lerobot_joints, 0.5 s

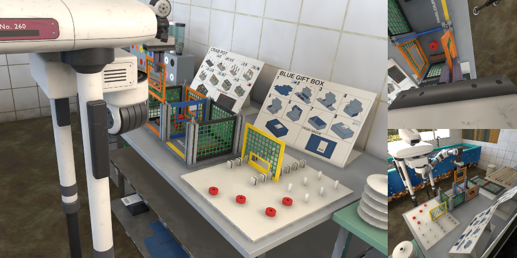R joints -107 108 65 107 65 107 84, 516 317 1084, 0 1 -100, -100 4 0, 4. Torso joints 583. Base. Camera -85 -803 1405, 53 75 -41, 83 -55 6
{"j1.pos": -106.5, "j2.pos": 108.2, "j3.pos": 65.4, "j4.pos": 107.0, "j5.pos": 64.8, "j6.pos": 106.8, "j7.pos": 84.3, "grip.pos": 4, "t1.pos": 582.8, "forward.pos": 0.0, "left.pos": 0.0, "turn_left.pos": 0.0}

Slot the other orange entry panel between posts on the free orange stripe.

{"j1.pos": -106.8, "j2.pos": 107.4, "j3.pos": 66.1, "j4.pos": 108.1, "j5.pos": 65.7, "j6.pos": 106.1, "j7.pos": 84.1, "grip.pos": 0, "t1.pos": 582.8, "forward.pos": 0.0, "left.pos": 0.0, "turn_left.pos": 0.0}
